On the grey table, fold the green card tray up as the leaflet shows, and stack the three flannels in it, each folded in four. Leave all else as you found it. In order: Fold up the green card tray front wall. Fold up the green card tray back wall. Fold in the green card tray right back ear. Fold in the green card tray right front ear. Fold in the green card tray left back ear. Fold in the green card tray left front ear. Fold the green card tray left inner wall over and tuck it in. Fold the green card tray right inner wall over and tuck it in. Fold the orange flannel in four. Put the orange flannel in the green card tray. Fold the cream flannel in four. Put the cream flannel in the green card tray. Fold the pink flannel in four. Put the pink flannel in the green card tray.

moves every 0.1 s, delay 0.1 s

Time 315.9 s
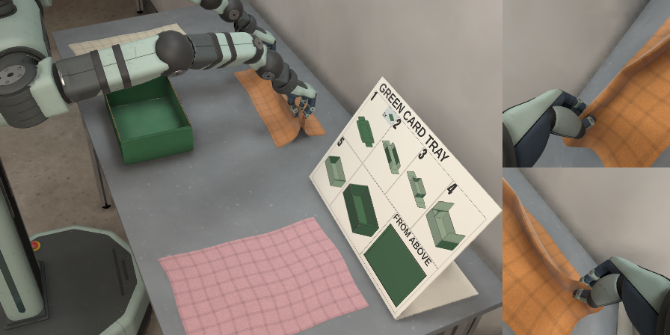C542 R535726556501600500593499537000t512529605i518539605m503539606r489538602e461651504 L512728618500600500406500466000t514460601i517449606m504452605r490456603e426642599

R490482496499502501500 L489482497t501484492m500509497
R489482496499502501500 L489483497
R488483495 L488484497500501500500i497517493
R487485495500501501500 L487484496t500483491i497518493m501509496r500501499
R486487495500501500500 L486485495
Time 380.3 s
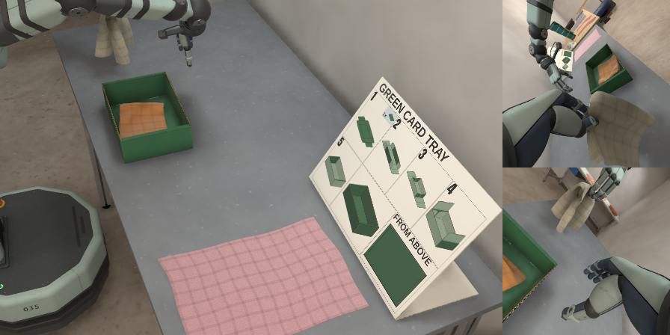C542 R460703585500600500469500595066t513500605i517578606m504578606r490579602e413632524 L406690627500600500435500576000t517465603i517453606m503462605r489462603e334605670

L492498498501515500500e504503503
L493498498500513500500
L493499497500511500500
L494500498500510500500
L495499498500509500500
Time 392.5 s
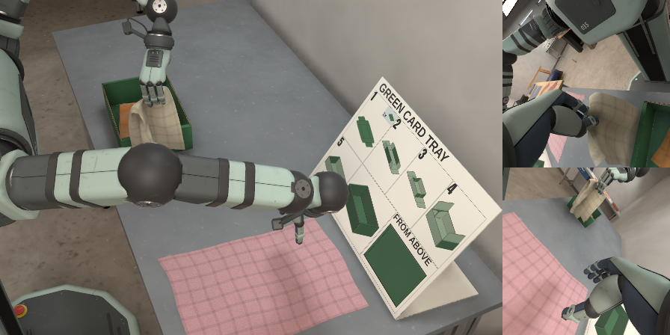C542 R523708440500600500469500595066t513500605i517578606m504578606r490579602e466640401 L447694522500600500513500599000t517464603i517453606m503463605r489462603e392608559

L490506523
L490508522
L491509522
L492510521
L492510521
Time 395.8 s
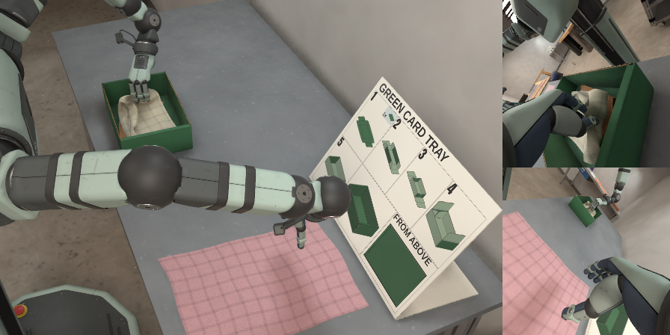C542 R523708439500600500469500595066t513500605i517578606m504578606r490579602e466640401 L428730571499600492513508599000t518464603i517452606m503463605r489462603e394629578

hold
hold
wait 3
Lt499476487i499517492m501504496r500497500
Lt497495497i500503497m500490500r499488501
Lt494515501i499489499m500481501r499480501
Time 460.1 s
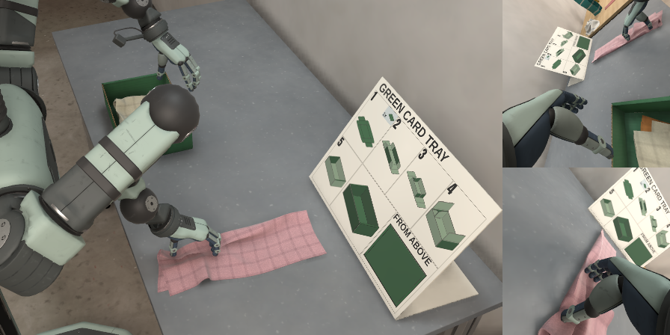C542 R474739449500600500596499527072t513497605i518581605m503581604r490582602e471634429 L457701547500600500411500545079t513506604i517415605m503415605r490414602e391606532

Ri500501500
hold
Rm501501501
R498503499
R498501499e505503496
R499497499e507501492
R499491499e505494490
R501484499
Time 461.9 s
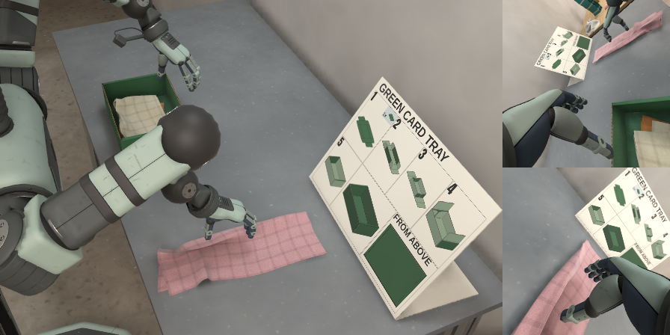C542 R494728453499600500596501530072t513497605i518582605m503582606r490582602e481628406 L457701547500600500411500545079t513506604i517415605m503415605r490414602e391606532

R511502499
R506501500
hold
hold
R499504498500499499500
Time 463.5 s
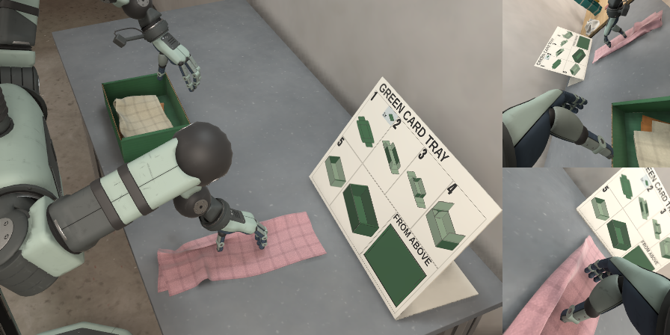C542 R498736452500600500595500531072t513497605i518582605m503582606r490582602e483634407 L457701547500600500411500545079t513506604i517415605m503415605r490414602e391606532

R499504499
R500504499
R500504499
R499504499
R499504499
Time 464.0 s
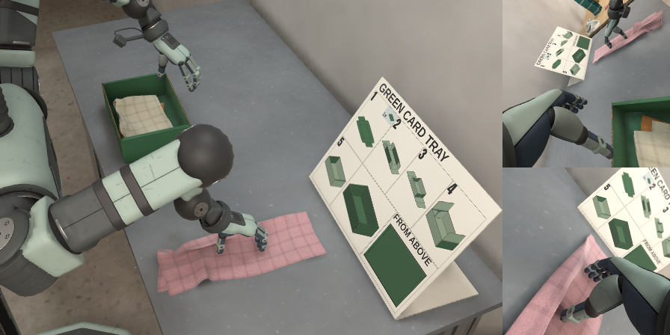C542 R498738452500600500595500530072t513497605i518582605m503582606r490582602e484636408 L457701547500600500411500545079t513506604i517415605m503415605r490414602e391606532

R499504499
R499505498
R499504498
Rm501501500
hold
Rt500501500
hold
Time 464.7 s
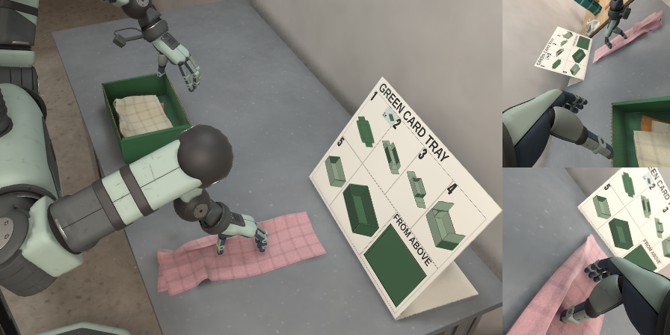C542 R498739452501600500595499530073t513496604i518582605m503581605r490582602e484637408 L457701547500600500411500545079t513506604i517415605m503415605r490414602e391606533

hold
Rt500503500i500497500m500497501r500498500
Rt500506500i500494500m500494500r500496500
Ri500494500r500496500
Rt500507500i500494500r500496500
Rt500508501i500494501m500494501r500496500
Ri500494500r500496500
Rt500507501i500495500m500494501r500496500
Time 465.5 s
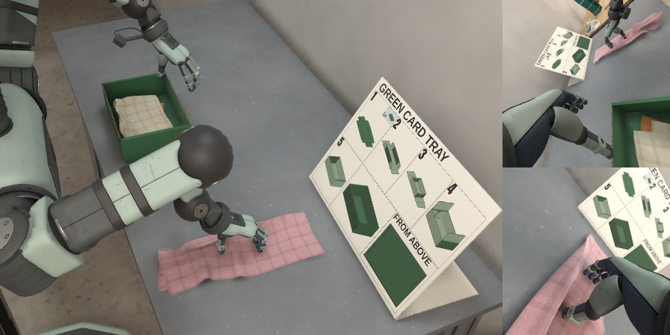C542 R498739452501600500595499530061t512501604i518574605m503576605r490575602e484636408 L457701547500600500411500545079t513506604i517415605m503415605r490414602e391606532

Ri500496500r500495500
Ri500495500m500495500r500495500
Ri500495500m500495500r500495500
R498504498500500500500i500495500m500495500r500495500
Ri500495500m500495500r500495500
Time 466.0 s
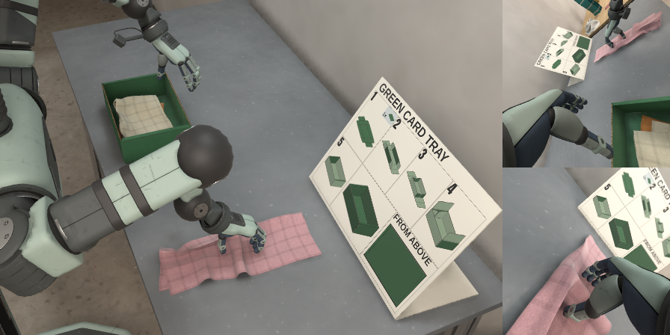C542 R498739452500600500595500530053t512503605i518568605m503570605r490568602e484636408 L457701547500600500411500545079t513506604i517415605m503415605r490414602e391606532

R499504498t501499500i500495500m500495500r500495500
Rt501499500i500495500m500495500r500495500
Ri500495500m500496500r500495500
Ri500495500m500496500r500495500
Ri500495500m500496500r500495500
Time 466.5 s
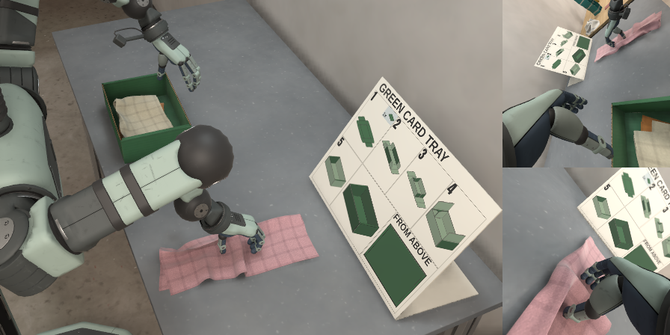C542 R499739452501600500595499530049t512501604i518562605m503563605r490561602e484636408 L457701547500600500411500545079t513506604i517415605m503415605r490414602e391606532

Ri500495500m500496500r500495500
Ri500495500m500496500r500494500
Ri500495500m500496500r500494500
Ri500495500m500496500r500494500
Ri500494500m500496500r500494500
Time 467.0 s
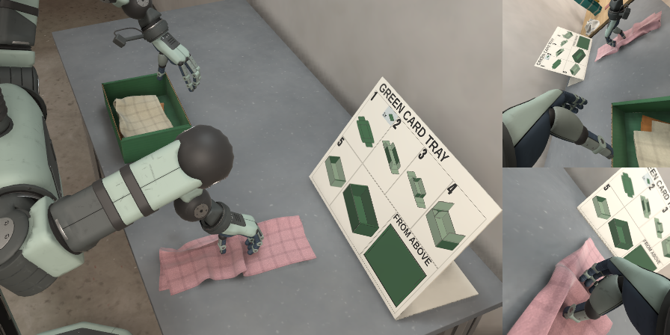C542 R499739452501600500595499530043t512501604i518557605m503558605r490553602e484636408 L457701547500600500411500545079t513506604i517415605m503415605r490414602e391606532

Ri500494500m500496500r500494500
Ri500494500m500496500r500494500
Ri500494500m500496500r500494500
R497504498i500494500m500496500r500494500
Ri500494500m500496501r500494499
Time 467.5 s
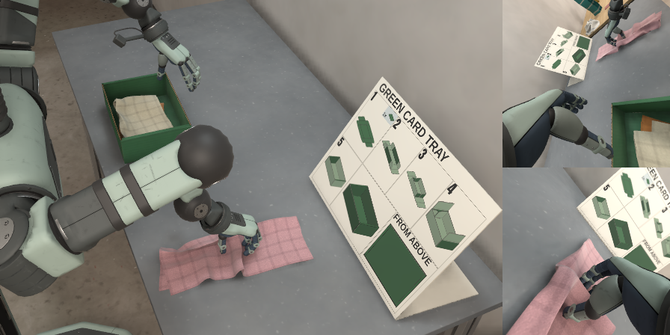C542 R499738452501600501595499530037t512501605i518549606m503552605r490544603e484636408 L457701547500600500411500545079t513506604i517415605m503415605r490414602e391606532

Ri500493499m500496500
Ri500493499m500495500
Ri500494498m500495500
Rm500496500
R498503498m500496500
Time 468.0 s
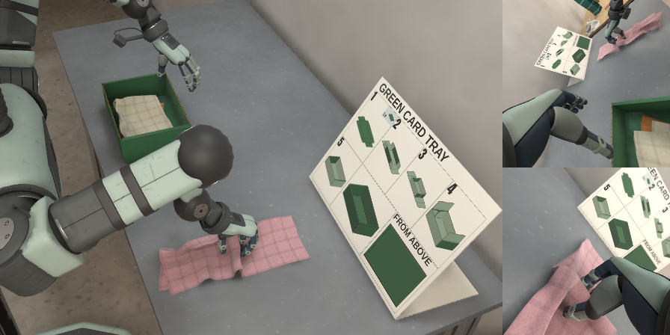C542 R498739452501600500595499530026t512502605i518538604m503544605r490538602e484636408 L457701547500600500411500545079t513506604i517415605m503415605r490414602e391606532

Rm500496501
R498504498m500496501
Rt501507500i500502501m500501500
Rt501522498i499495497m500499498
Rt503538492i498488493m501492496
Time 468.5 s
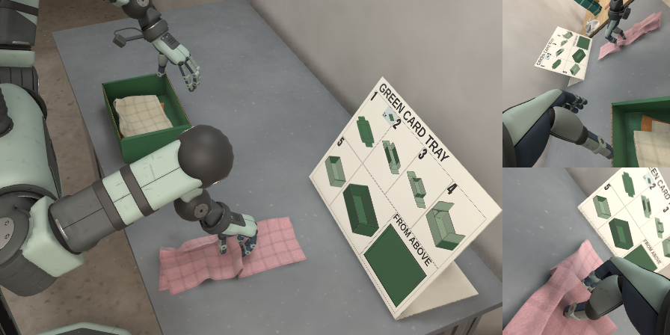C542 R498739452500600500595500530021t512504604i517535603m504539604r490538602e484636408 L457701547500600500411500545079t513506604i517415605m503415605r490414602e391606532

Rt504542488i498485491m501489495
Rt504532489i498490494
Rt504532488
Rm501495497
Rt504532487
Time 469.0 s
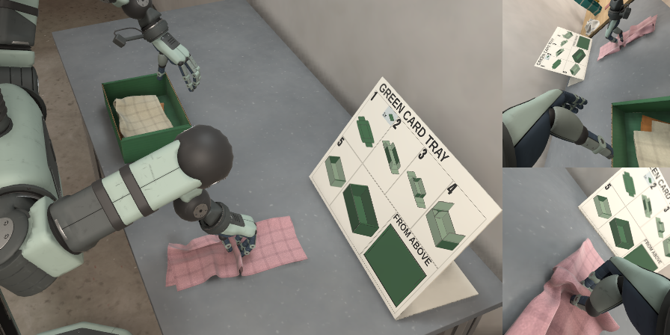C542 R498739452500600500595500530000t512520604i517531601m504533602r490538602e484637408 L457701547500600500411500545079t513506604i517415605m503415605r490414602e391606532

Rt504532487
R500503498
Rt504532487
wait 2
R500502498
R500500498
R500497498
R500494499t504532487
R499489499i498488492
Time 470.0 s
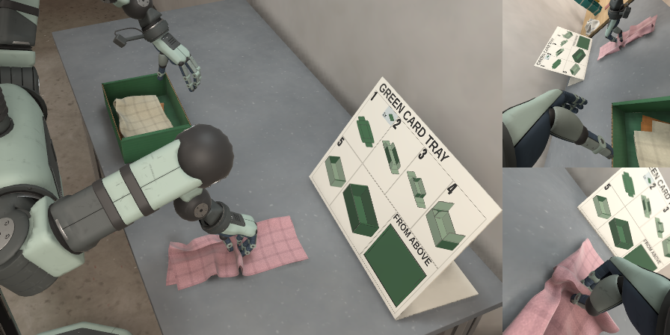C542 R498738452500600500595500530000t513521604i517532602m504534603r490538602e484636408 L457701547500600500411500545079t513506604i517415605m503415605r490414602e391606532

R499486499
R499483499
R499480499
R499477499500499500500
R500476499500498500500
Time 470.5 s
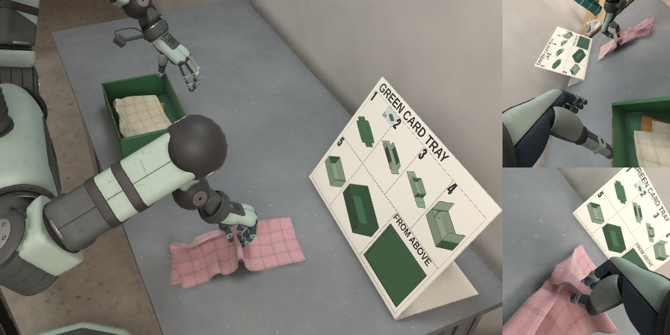C542 R498730452500600500595500531000t513521604i517533602m504534603r490538602e482630406 L457701547500600500411500545079t513506604i517415605m503415605r490414602e391606532

R499474499500498500500
R499473498500498500500
R499472499500498500500
R499472499500497500500
R498472499500496500500e493488481
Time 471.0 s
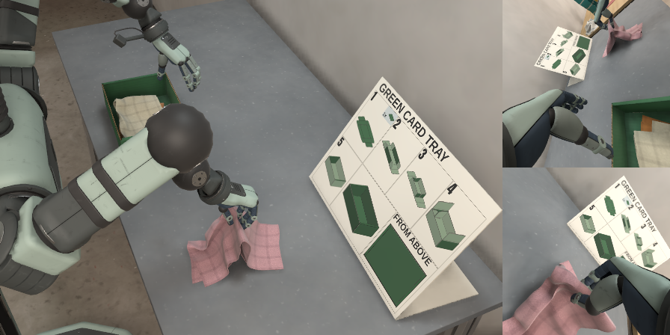C542 R498714452501600500594499535000t513521604i517533602m504534603r490538602e476618397 L457701547500600500411500545079t513506604i517415605m503415605r490414602e391606532

R498473499500494500500
R498474499500490500500
R496475500500486500500
R495477500500485500500
R495478501500484500500
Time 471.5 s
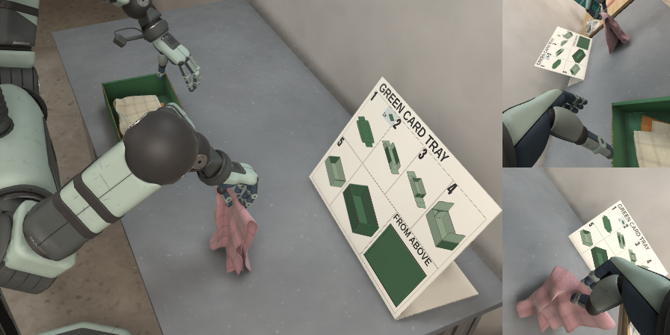C542 R496702452501600500586500550000t513521604i517533602m504534603r490538602e473614387 L457701547500600500411500545079t513506604i517415605m503415605r490414602e391606532

R494480501500484500500
R494482501500485500500
R494485501500485501500
R494485502500485501500
R494486502501485500500
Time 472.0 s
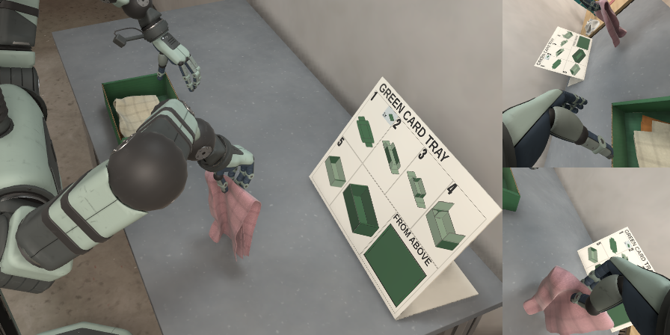C542 R493692454500600500566500575000t513521604i517533602m504534603r490538602e471613374 L457701547500600500411500545079t513506604i517415605m503415605r490414602e391607532

R493487502501484500500
R493487501500484500500
R493487501500485500500
R493488502500485500500
R493488502500484500500
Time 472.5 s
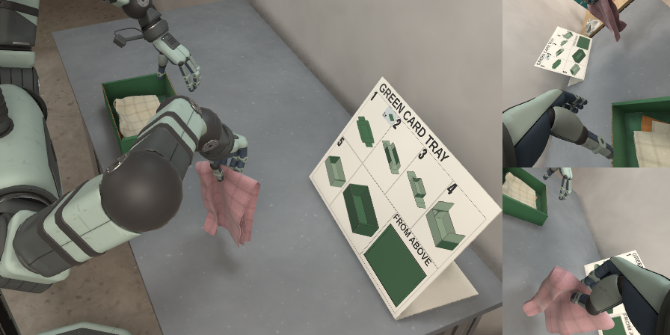C542 R490686455500600500545500589000t513521604i517533602m504534603r490538602e470614368 L457701547500600500411500545079t513506604i517415605m503415605r490414602e391607532

R493488502500484500500
R493488503500485500500e503504497
R492489503500485500500t503531487
R492490502500485500500
R492491503500485500500
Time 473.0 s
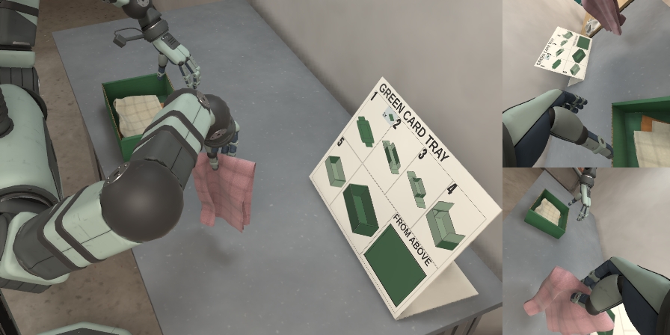C542 R486680457500600500515500599000t513522604i517533602m504534603r490538602e470615366 L457701547500600500411500545079t513506604i517415605m503415605r490414602e391606532

R492491503500484500500
R491492503500484500500
R491493503500485500500
R492494503500485500500
R492495503500485500500
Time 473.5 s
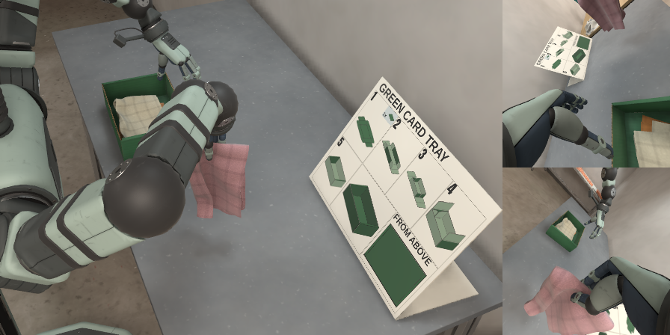C542 R482676459500600500489500599000t513522604i517533602m504534603r490538602e471615367 L457701547500600500411500545079t513506604i517415605m503415605r490414602e391606532

R492496503500487500500
R492497502500489500500
R494497502501490500500
R495498501501491500500
R495499501500493500500
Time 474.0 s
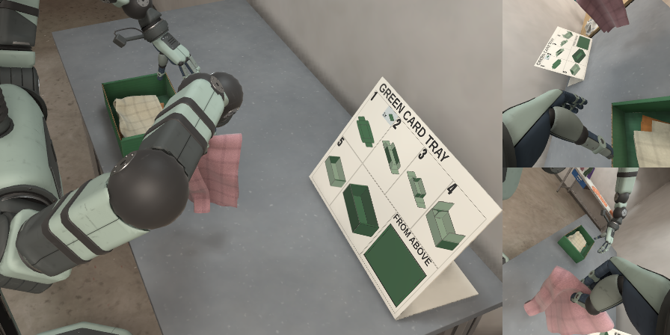C542 R479674461500600500467500594000t513522604i517533602m504534603r490538602e472615370 L457701547500600500411500545079t513506604i517415605m503415605r490414602e391606532

R496499501500495500500
R497499500500497500500
R498500499500498500500
hold
hold
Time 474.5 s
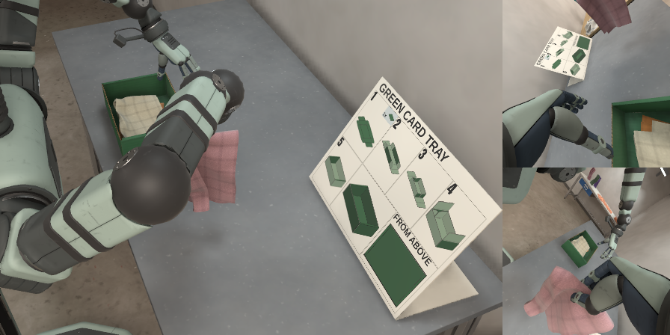C542 R478674462500600500460500592000t513522604i517533602m504534603r490538602e472615372 L457701547500600500411500545079t513506604i517415605m503415605r490414602e391606532

R499499499
hold
hold
hold
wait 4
B499505500
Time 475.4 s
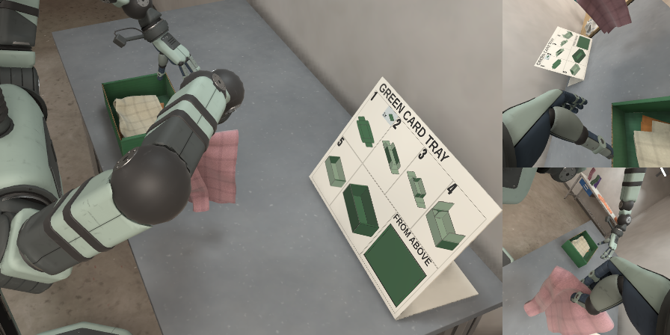C542 R478674462500600500461500592000t513522604i517533602m504534603r490538602e472615372 L457701547500600500411500545079t513506604i517415605m503415605r490414602e391606532

B497515500
B494527500
B491538500
B489547500
B488554500
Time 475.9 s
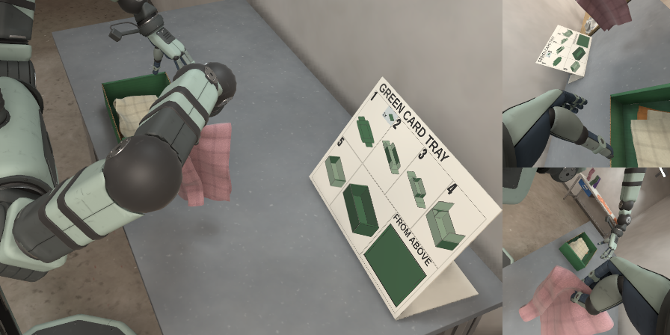C542 R471674472500600500461500592000t513522604i517533602m504534603r490538602e464615386 L451701558499600500411499545079t513506604i517415605m503415605r490414602e382606546

B487558500
R500500499 B487560500
B487558500
B488555500
B489549500
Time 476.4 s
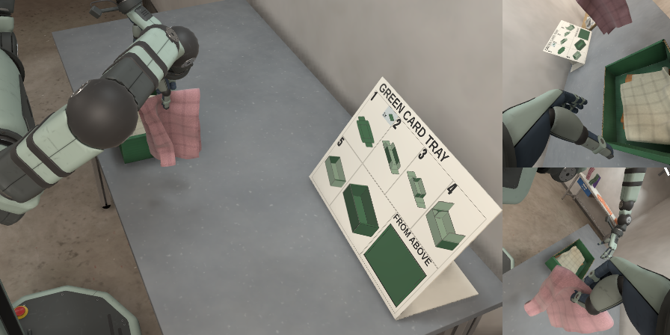C542 R455674500500600500461500592000t513522604i517533602m504534603r490538602e448615412 L434701585500600500411500545079t513506604i517415605m503415605r490414602e366606573

B491541500
B493531500
B495520500
hold
hold
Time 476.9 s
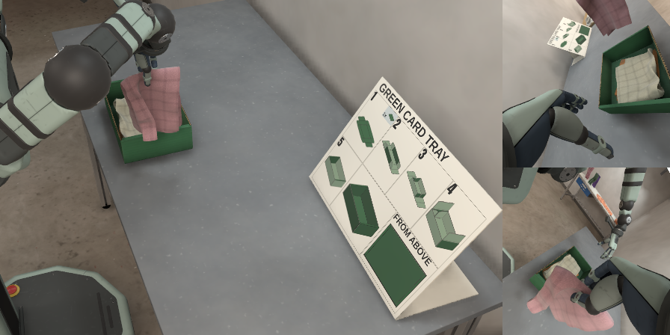C542 R445674515500600500461500592000t513522604i517533602m504534603r490538602e440615424 L425701601500600500411500545079t513506604i517415605m503415605r490414602e359606585

hold
hold
hold
hold
hold
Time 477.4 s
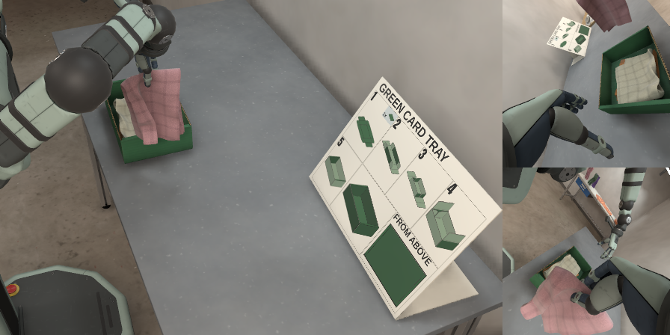C542 R446674514500600500461500592000t513522604i517533602m504534603r490538602e440615425 L425701600500600500411500545079t513506604i517415605m503415605r490414602e359606585

hold
hold
hold
R500499497 B500502500
R501499494 B500505500
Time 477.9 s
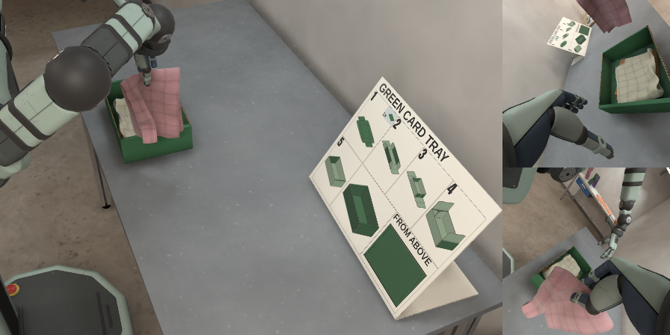C542 R446674514500600500461500592000t513522604i517533602m504534603r490538602e440615425 L425701600500600500411500545079t513506604i517415605m503415605r490414602e359606585

R501500492 B500508500
R502500490 B500510500
R503499488 B500512500
R504499486 B500513500
R504499485 B500514501
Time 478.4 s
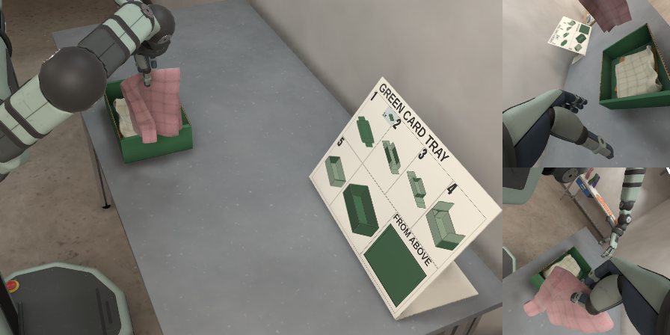C542 R446674514500600500461500592000t513522604i517533602m504534603r490538602e438615425 L424701604500600500411500545079t513506604i517415605m503415605r490414602e357606589

R504500484 B500515501
R504500484 B500515500
R504499485 B500515500
R504499486 B500514500
R503499487 B500512500
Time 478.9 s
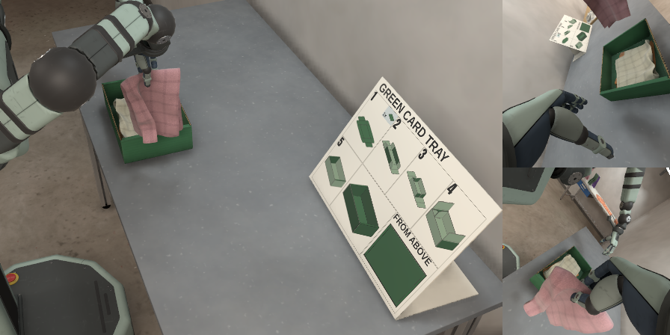C542 R446674514500600500460500592000t513522604i517534602m504534603r490538602e433617426 L421701612500600500411500545079t513506604i517415605m503415605r490414602e354606598

R502500489 B500510500
R502500491 B500508500
R501499494 B500505500
R500499496
hold
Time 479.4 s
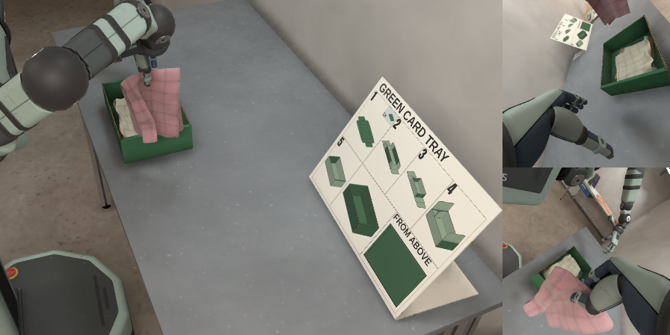C542 R445674514500600500460500592000t513522604i517534602m504534603r490538602e431617427 L419701616500600500411500545079t513506604i517415605m503415605r490414602e353606601

hold
hold
hold
hold
R499501499
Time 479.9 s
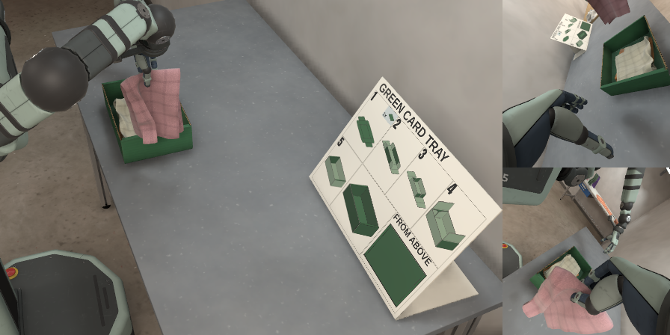C542 R446674514500600500460500592000t513522604i517534602m504534603r490538602e431617427 L420701616500600500411500545079t513506604i517415605m503415605r490414602e353606601

R499504499
R500508500
R500512500500501500500
R499516502
R499520503500502500500
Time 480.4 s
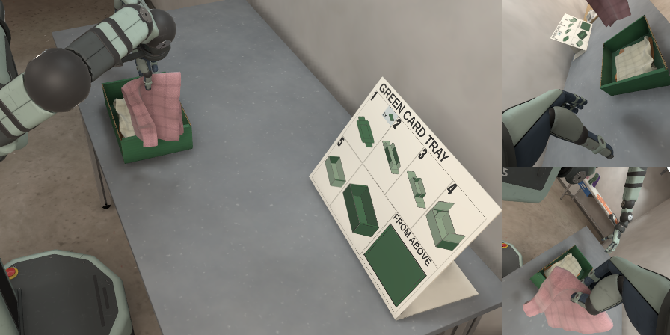C542 R446678514500600500461500592000t513522604i517534602m504534603r490538602e433618428 L420701616500600500411500545079t513506604i517415605m503415605r490414602e353606601

R498522505
R497523506500501500500
R497524507500501500500
R496524508
R495522511
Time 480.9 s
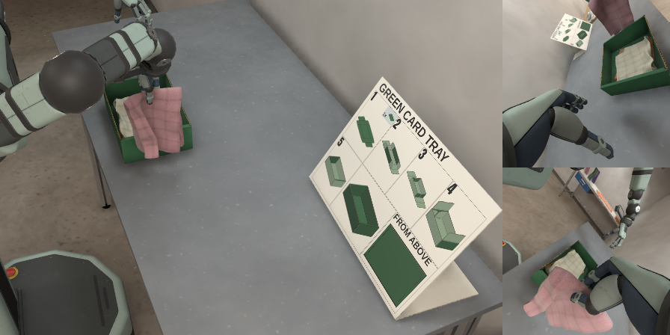C542 R445691518500600500463500593000t513522604i517534602m504534603r490538602e437622432 L420701616500600500411500545079t513506604i517415605m503415605r490414602e353606601

R494519513
R492515517
R490510520
R490507522
R490506523
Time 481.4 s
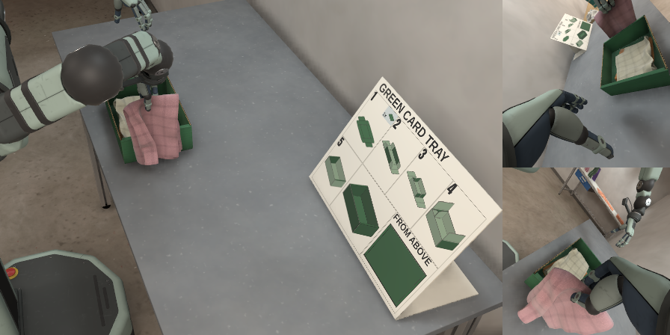C542 R441699527500600500463500593000t513522604i517534602m504534603r490538602e442623443 L420701616500600500411500545079t513506604i517415605m503415605r490414602e353606601

R491507522e507506522
R491508522
R491508521
R490508521
R491510521
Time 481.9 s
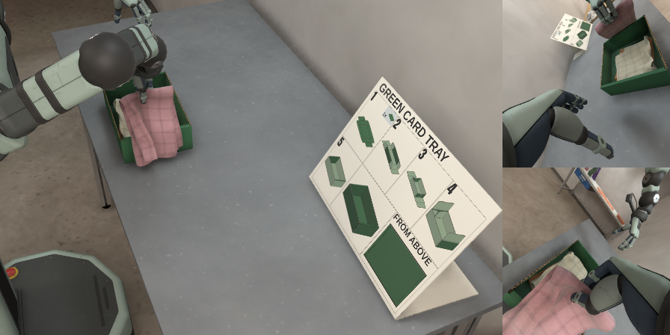C542 R437703538500600499463500593000t513522604i517534602m504534603r490538602e444625453 L420701616500600500411500545079t513506604i517415605m503415605r490414602e353607601

R491511520
R492513519
R492514518
R492514518
R492514518
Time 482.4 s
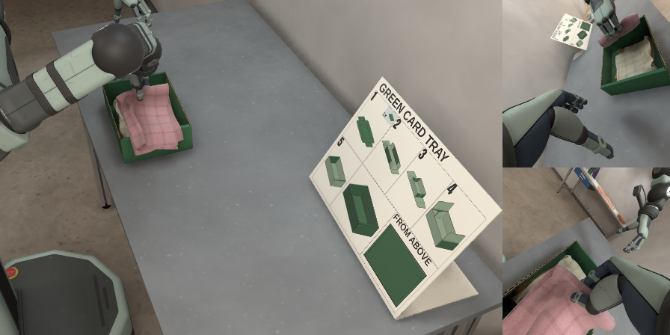C542 R433710549500600499463500593000t513522604i517534602m504534603r490538602e445628465 L419701616500600500411500545079t513506604i517415605m503415605r490414602e353607601

R492515518499500499500
R492516517
R492516517498500499500
R492516517498500499500
R492516517498500498500
